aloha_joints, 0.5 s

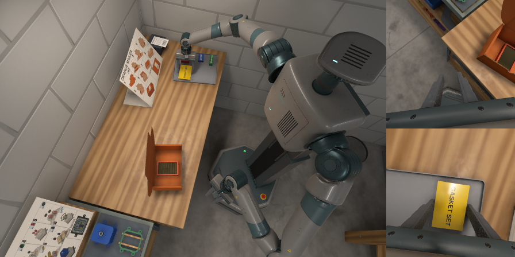R joints -21 64 2 71 81 -63 -91, 319 -724 20, 5 13 -99, 92 -39 0, 89. L joints 31 38 -65 135 26 -105 101, 435 173 157, 33 4 -94, 43 -89 11, 36. Torso joints 926. Base. Camera 614 304 1329, -15 -40 -90, -96 28 4
[0.541, 0.669, -1.129, 2.359, 0.462, -1.832, 1.758, 0.28, -0.366, 1.119, 0.034, 1.239, 1.413, -1.107, -1.589, 0.69, 0.926, 0.000, 0.000, 0.000]

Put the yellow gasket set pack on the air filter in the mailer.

[0.541, 0.669, -1.129, 2.358, 0.462, -1.832, 1.758, 0.28, -0.366, 1.119, 0.033, 1.241, 1.411, -1.106, -1.587, 0.64, 0.926, 0.000, 0.000, 0.000]
